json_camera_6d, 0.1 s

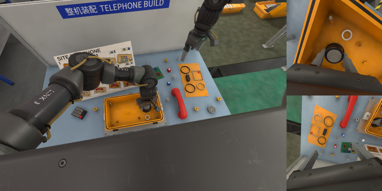R 251 -221 653, 0 44 90, -77 57 -29, 110. L 19 67 767, 0 44 90, -90 38 -19, 54. Base. Camera 1559, 0 -45 -90
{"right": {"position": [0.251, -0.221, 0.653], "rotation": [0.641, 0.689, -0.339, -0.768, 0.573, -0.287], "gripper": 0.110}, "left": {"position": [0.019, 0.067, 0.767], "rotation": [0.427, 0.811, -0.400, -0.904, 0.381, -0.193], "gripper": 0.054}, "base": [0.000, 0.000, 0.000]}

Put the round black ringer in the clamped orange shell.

{"right": {"position": [0.251, -0.221, 0.653], "rotation": [0.641, 0.689, -0.340, -0.768, 0.573, -0.287], "gripper": 0.110}, "left": {"position": [0.018, 0.068, 0.768], "rotation": [0.427, 0.810, -0.401, -0.904, 0.381, -0.194], "gripper": 0.067}, "base": [0.000, 0.000, 0.000]}
